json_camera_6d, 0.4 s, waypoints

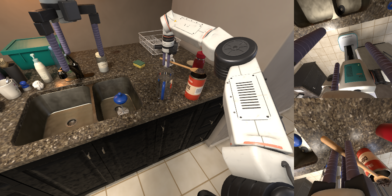R 128 -221 817, 5 68 73, 60 -61 52, 20. L -205 -125 376, 0 73 68, 92 -26 29, 116. Camera 1467, 0 -73 -68
{"right": {"position": [0.128, -0.221, 0.817], "rotation": [-0.799, -0.413, 0.438, 0.599, -0.610, 0.519], "gripper": 0.020}, "left": {"position": [-0.205, -0.125, 0.376], "rotation": [-0.388, -0.626, 0.676, 0.922, -0.263, 0.286], "gripper": 0.116}}

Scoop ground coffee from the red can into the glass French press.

{"right": {"position": [0.131, -0.229, 0.823], "rotation": [-0.796, -0.432, 0.425, 0.585, -0.729, 0.355], "gripper": 0.000}, "left": {"position": [-0.205, -0.125, 0.375], "rotation": [-0.388, -0.627, 0.676, 0.921, -0.263, 0.285], "gripper": 0.116}}
